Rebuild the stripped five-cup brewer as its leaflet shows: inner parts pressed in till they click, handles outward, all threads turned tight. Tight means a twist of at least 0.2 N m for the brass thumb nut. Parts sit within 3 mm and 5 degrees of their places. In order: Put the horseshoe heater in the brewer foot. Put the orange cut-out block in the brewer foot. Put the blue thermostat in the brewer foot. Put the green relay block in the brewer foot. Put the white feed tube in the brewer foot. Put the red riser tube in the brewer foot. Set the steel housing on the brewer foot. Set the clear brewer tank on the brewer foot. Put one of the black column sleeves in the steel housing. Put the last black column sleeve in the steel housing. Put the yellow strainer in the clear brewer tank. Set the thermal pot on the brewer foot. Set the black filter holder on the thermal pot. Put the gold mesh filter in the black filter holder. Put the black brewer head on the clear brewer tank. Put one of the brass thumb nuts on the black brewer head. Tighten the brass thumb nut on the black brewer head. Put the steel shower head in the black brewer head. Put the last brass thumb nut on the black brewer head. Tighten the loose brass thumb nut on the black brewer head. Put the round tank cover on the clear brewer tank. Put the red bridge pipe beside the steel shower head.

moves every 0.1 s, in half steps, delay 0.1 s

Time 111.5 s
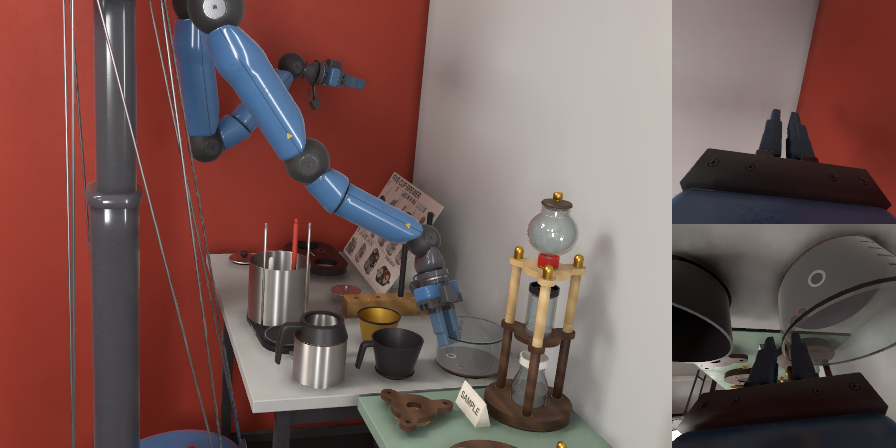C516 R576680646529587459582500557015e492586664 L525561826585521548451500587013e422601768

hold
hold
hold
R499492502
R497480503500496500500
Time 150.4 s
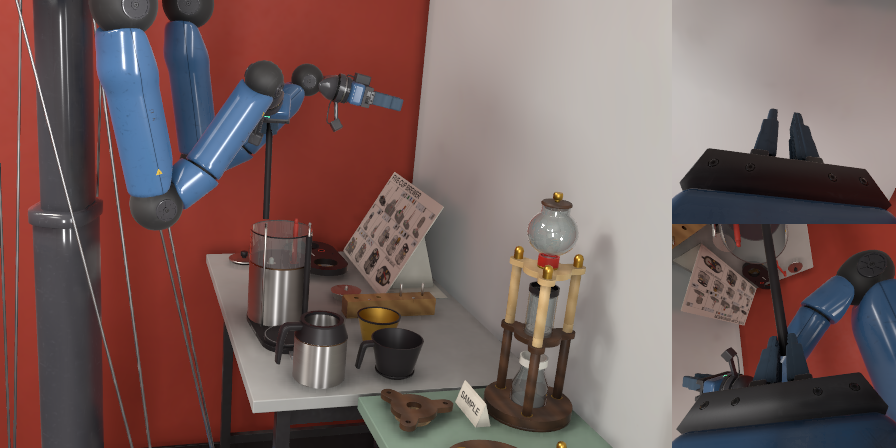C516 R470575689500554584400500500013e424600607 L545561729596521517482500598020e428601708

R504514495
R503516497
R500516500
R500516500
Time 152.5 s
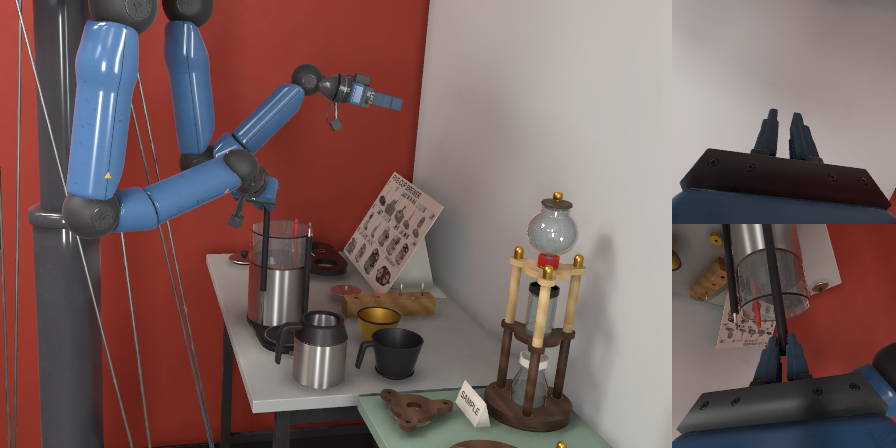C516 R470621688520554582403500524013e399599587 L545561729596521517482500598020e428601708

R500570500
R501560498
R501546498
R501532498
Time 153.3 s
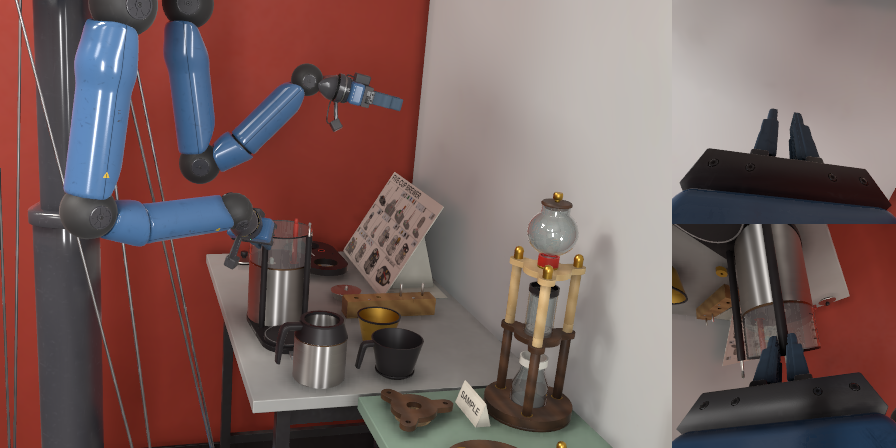C516 R470642688522554581404500526013e399599587 L545561729596521517482500598020e428601708

hold
R501504498499500502510
R501504498499500502507
hold
hold
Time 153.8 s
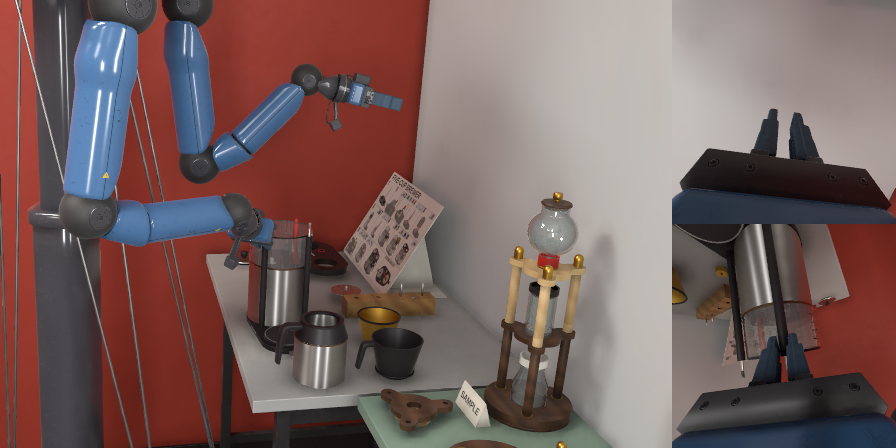C516 R470642688522554581404500526021e399599587 L545561729596521517482500598020e428601708

hold
hold
hold
hold
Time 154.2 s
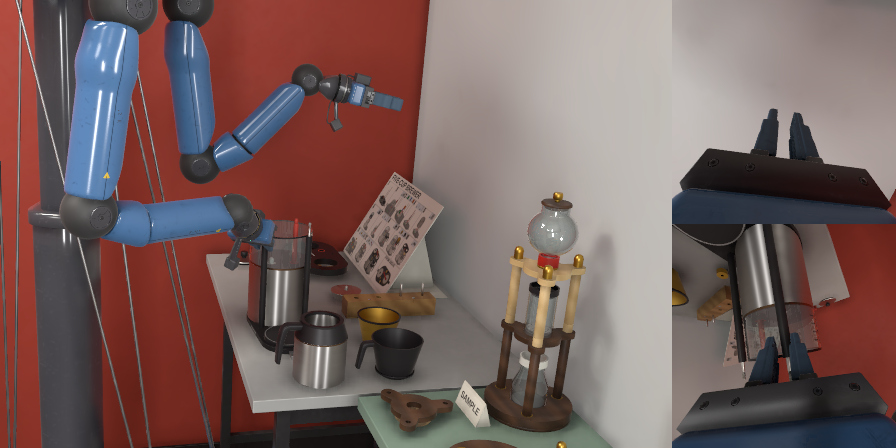C516 R470642688522554581404500526020e399599587 L545561729596521517482500598020e428601708

R500498500
R500494500 L500504497
R500488500 L496514492499500504500
R498476499 L494530482498500509515
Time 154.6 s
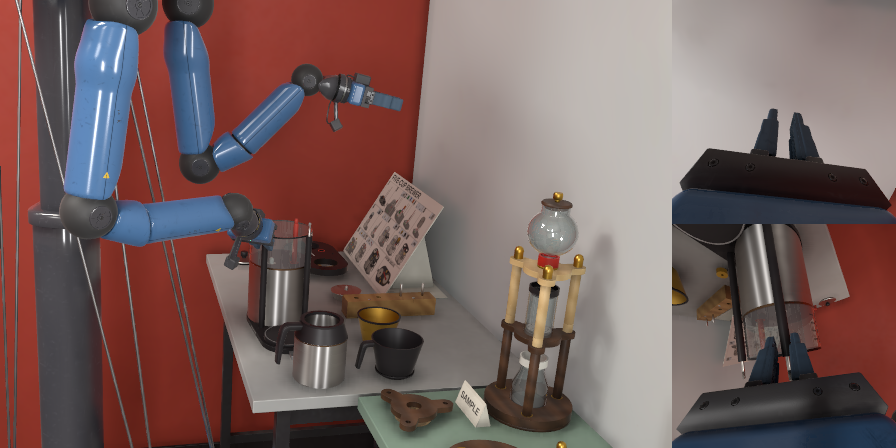C516 R470642688522554581404500526020e399599587 L545562729596521517482500598020e428601707

R498458499 L490552471497498513500
R500442500 L486572460496498517500
R500426500 L482584452495498522500
R504418495500504500500 L481594447496498525500
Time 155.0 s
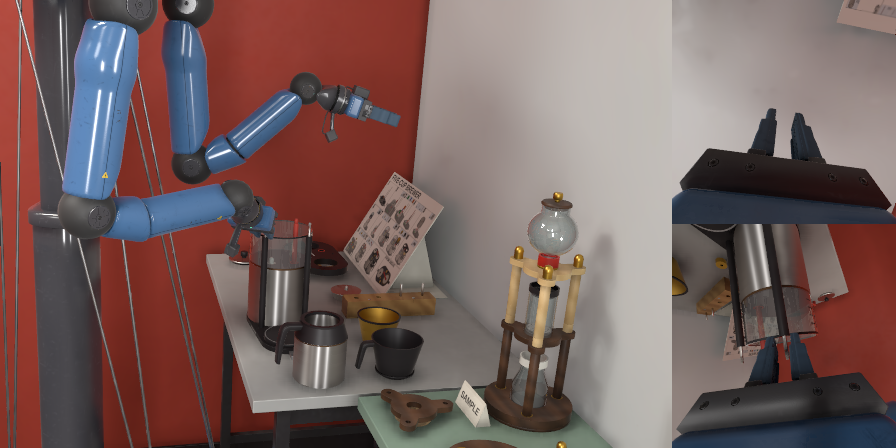C516 R470633688522554581404500526020e398599586 L543572722594530518481500598031e423601706

R513422484501510498500 L481598444494498526500
R522436469504516498500 L480598445494500526500
R533450455504524498500 L480598445494500526500
R542462444505532497500 L480598445494498526500
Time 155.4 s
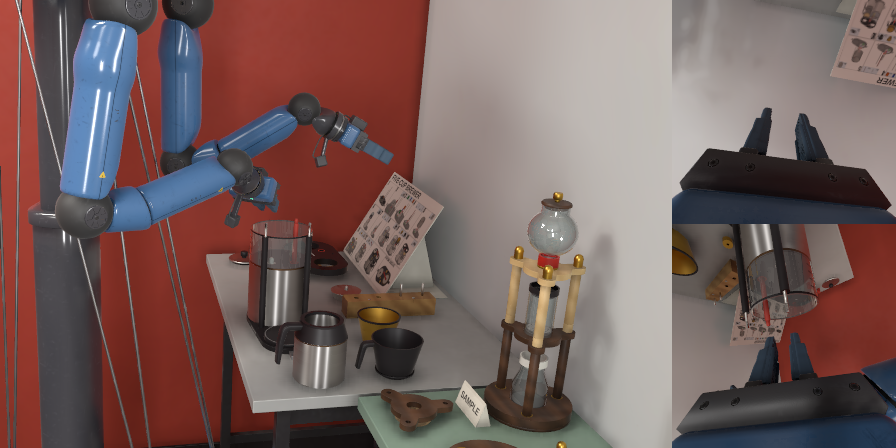C516 R473617684528553580406500533020e397599585 L539594711586548518480500598035e417601706

R546470437508534496500 L478596444494498526500
R547476432508536496500 L478596444494498526500
R549476432505538497500 L478596444494498526500
R549476432504538495500 L478596444494500526500
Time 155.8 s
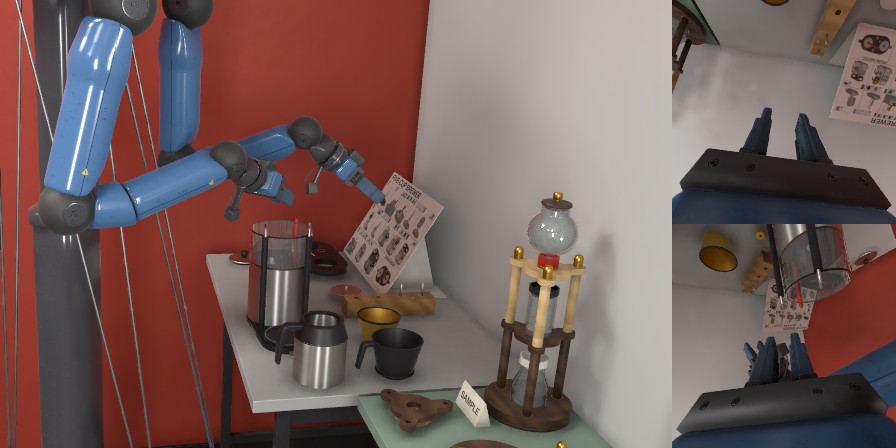C516 R482610670549549572417500556020e389597583 L534615698574565517478500598035e416601707

R549476429505538494500 L480596445493500525500
R549476429505538494500 L480596445493498525500
R548478428505538494500 L478596444494498526500
R548476428505538494500 L477594443492498527500
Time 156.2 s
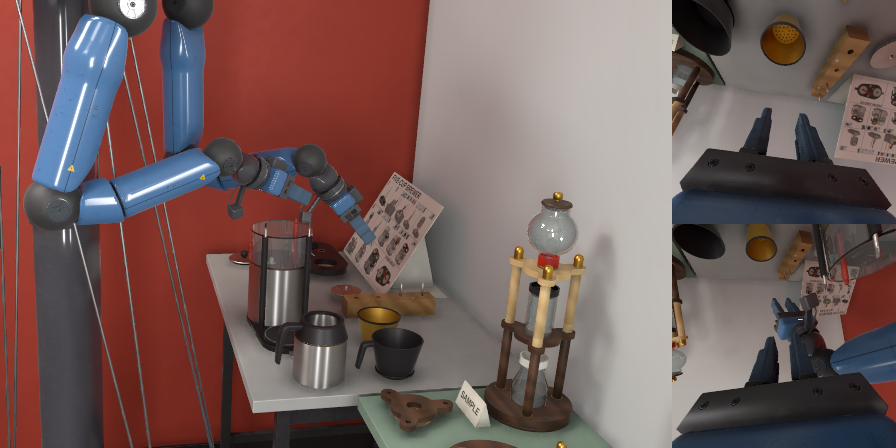C516 R493604655569544557436500577020e384595583 L529637686560578515477500597035e420601706

R548476428502538494500 L477594443492498527500
R546476427502538494500 L478592444493500525500
R546476427503538493500 L478594444493500525500
R545476428502538491500 L477590446493498525500
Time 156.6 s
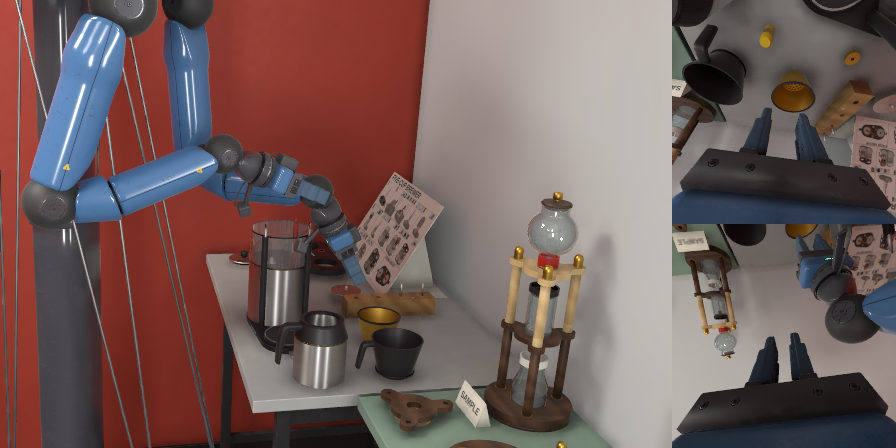C516 R502600641583540539457500590020e383595586 L525656675546588512475500597035e427601703

R545476428501538493500 L479578453492498522500
R544476425501538493500 L484562462493500518500
R544476425501538493500 L488542473496500512500
R543476427501538493500 L493524484498500506500
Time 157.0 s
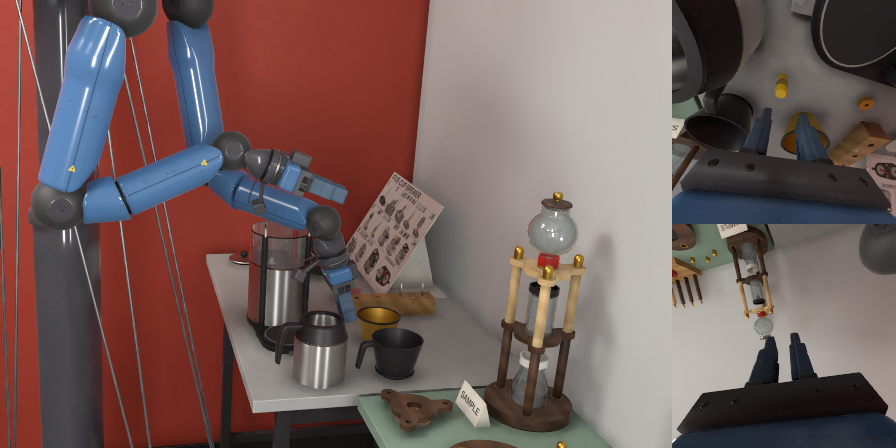C516 R512594624593535515484500599020e386597589 L520674664530595508474500597035e436599697

R542476426499538494500 L497510495499500504500
R540476427498538493500
R542476426498538493500
R539476426498538493500
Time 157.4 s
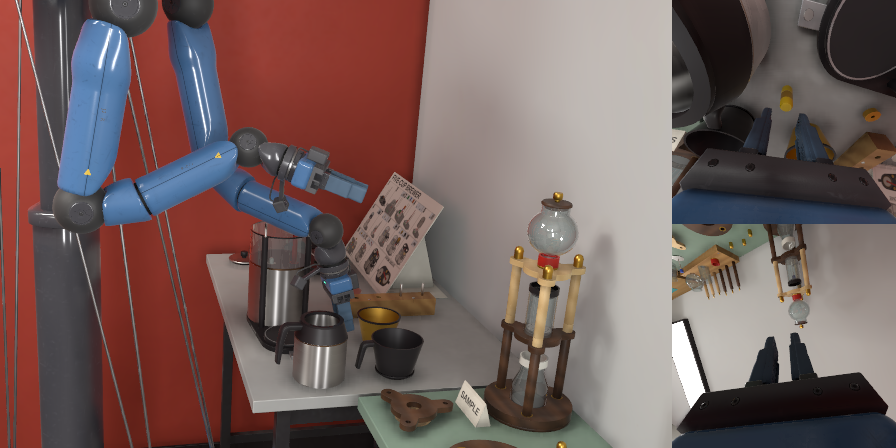C516 R522588606594529484516500599020e395599594 L519679661525597507474500597035e439599695

R539476426498538493500
R536476426498536493500
R528474423497532495500
R515474420497528497500
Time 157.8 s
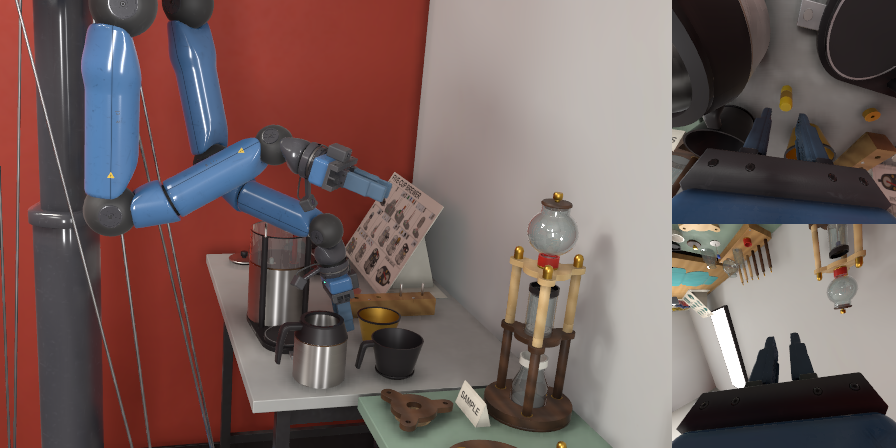C516 R531583589588523458543500590020e407601598 L519679661525597507474500597035e438599696

R499470415497520497500
R486468409498512499500
R474466405
R468464403
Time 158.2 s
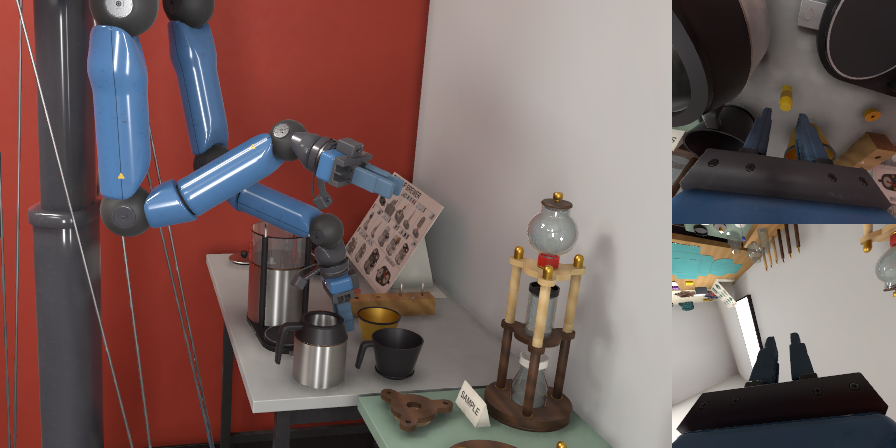C516 R531577570581521445556500583020e413601599 L519679661525597507474500597035e438599696

R465464403
R465464403
R467464404
R467466407
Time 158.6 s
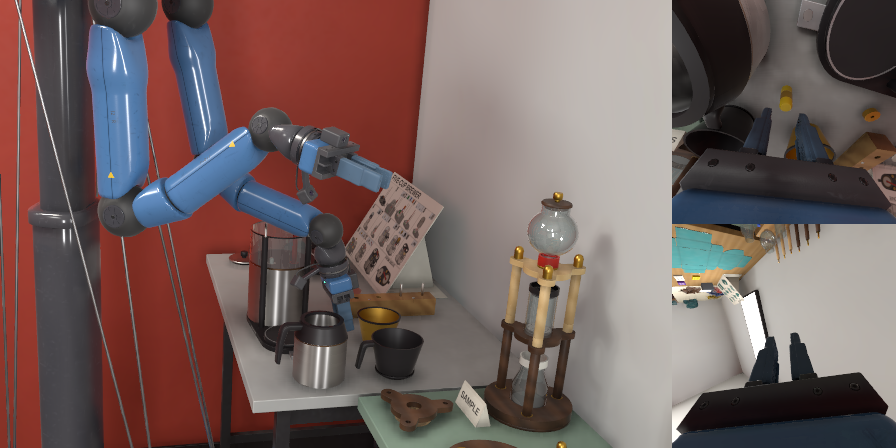C516 R525570551581521445556500583020e413601598 L519679661525597507474500597035e438599696

R472470416
R477476433
R483484453
R490490474
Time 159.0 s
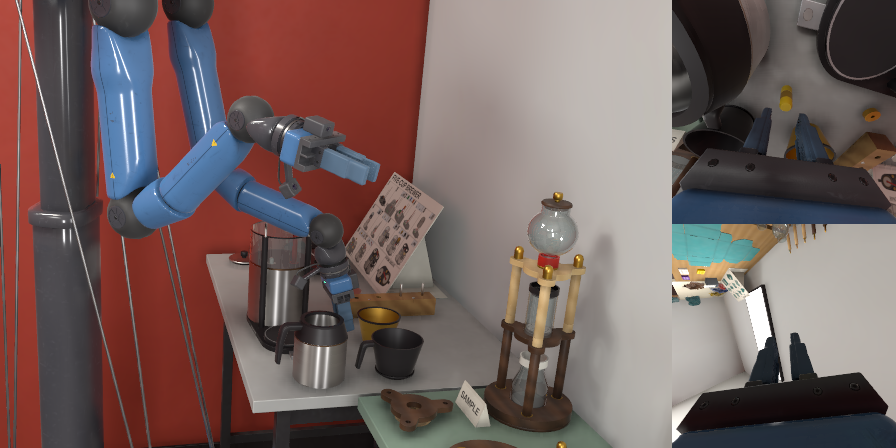C516 R518562530581521445556500583020e418601595 L519679661525597507474500597035e438599696

R496494489
hold
hold
hold
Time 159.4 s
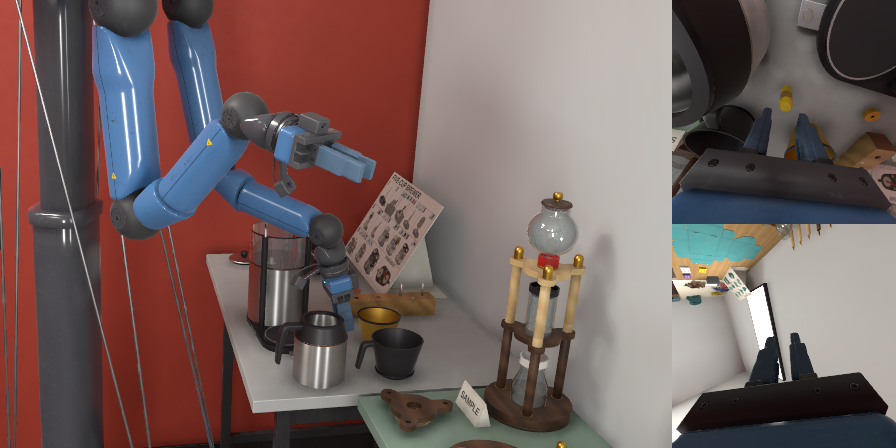C516 R516561527581521445556500583020e419601594 L519679661525597507474500597035e438599696

hold
hold
R499502502 L498500499
hold
hold
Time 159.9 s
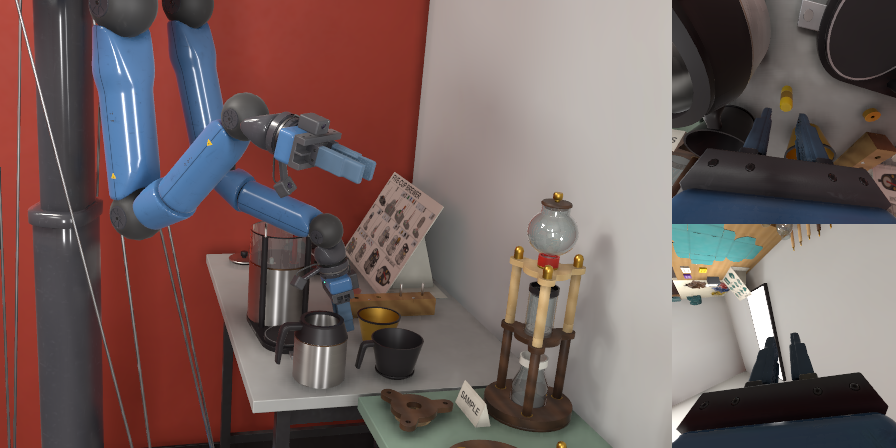C516 R516561527581521445557500582020e419601594 L519679661525597507474500597035e438599696

hold
L500506500
L500512500
L499522502
L499530502
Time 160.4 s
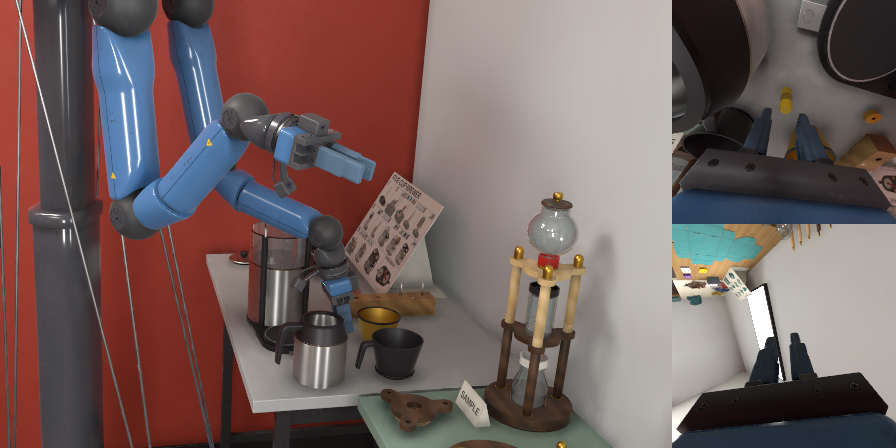C516 R516561527581521445557500582020e419601594 L519681661525597507474500597035e439598695

L499534502
L500532500
L500524500
L498514499
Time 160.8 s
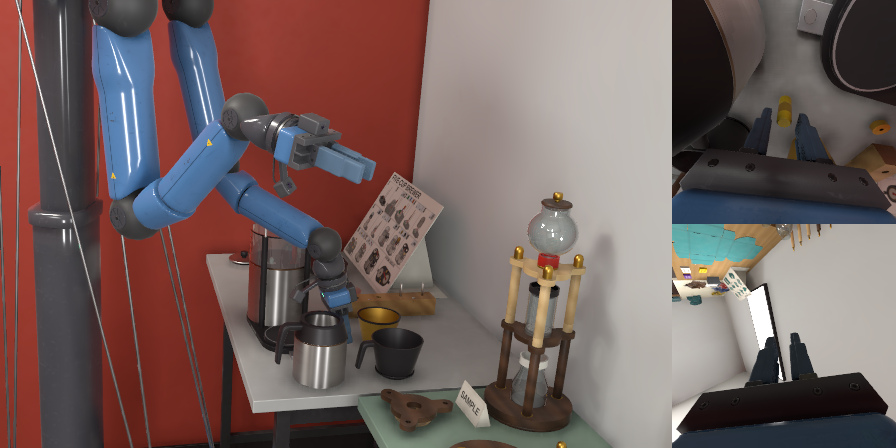C516 R516561527581521445557500582020e419601594 L519688661525597507474500597035e441598694

L498506499
hold
hold
L500498500501500498465
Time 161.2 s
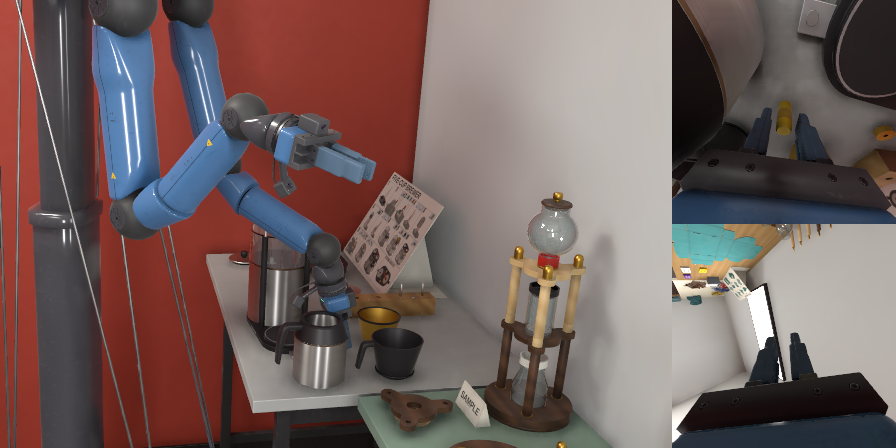C516 R516561527581521445557500582020e419601594 L519690661525597507474500597035e442597693

hold
hold
hold
hold
